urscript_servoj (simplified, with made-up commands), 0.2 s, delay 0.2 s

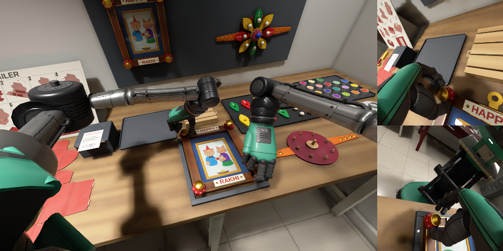R joints 94 -1 -97 55 114 -110 -138, 450 24 67, 0 0 -100, -96 -29 0, 35, tips 15 22 124, 24 72 125, 7 72 125, -10 40 66, -21 39 60. L joints 85 52 -87 103 56 -113 137, 495 301 63, 0 0 -100, 0 -100 0, 35, tips 15 -22 125, 24 -72 125, 7 -72 126, -10 -40 66, -21 -39 60. Torso joints 224. Base. Head 30 35. Camera 141 44 480, 62 41 -67, 49 -87 -7
right: servoj([1.6333, -0.0170, -1.6971, 0.9670, 1.9939, -1.9117, -2.4036])
right: rq_move(161)
right: set_thumb([0.015, 0.022, 0.124])
right: set_index([0.024, 0.072, 0.125])
right: set_middle([0.007, 0.072, 0.125])
right: set_ring([-0.010, 0.040, 0.066])
right: set_little([-0.021, 0.039, 0.060])
left: servoj([1.4898, 0.9045, -1.5231, 1.7911, 0.9791, -1.9649, 2.3960])
left: rq_move(163)
left: set_thumb([0.015, -0.022, 0.125])
left: set_index([0.024, -0.072, 0.125])
left: set_middle([0.007, -0.072, 0.126])
left: set_ring([-0.010, -0.040, 0.066])
left: set_little([-0.021, -0.039, 0.060])
set_torso([0.224])
set_base([0.000, 0.000, 0.0000])
set_head([0.5224, 0.6090])

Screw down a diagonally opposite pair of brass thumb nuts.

right: servoj([1.6263, -0.0139, -1.6989, 0.9683, 1.9864, -1.9060, -2.4068])
right: set_thumb([0.015, 0.021, 0.124])
right: set_middle([0.006, 0.071, 0.125])
left: rq_move(162)
left: set_thumb([0.016, -0.022, 0.125])
set_head([0.5218, 0.6075])
